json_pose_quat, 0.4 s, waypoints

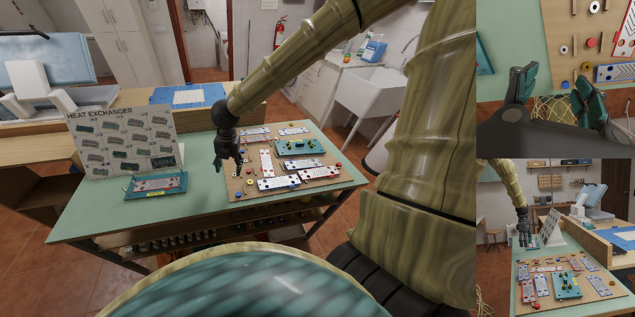R 527 -129 126, -1 0 -100, -52 -85 1, 68. Base. Head -19 46. Camera 127 -27 596, 66 -23 -71, -33 -94 0
{"arm": {"position": [0.527, -0.129, 0.126], "rotation": [0.002, 0.962, -0.272, -0.002], "gripper": 0.068}, "base": [0.000, 0.000, 0.000], "head": [-0.337, 0.796]}

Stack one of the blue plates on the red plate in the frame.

{"arm": {"position": [0.495, -0.230, 0.125], "rotation": [0.006, 0.849, -0.529, -0.004]}}
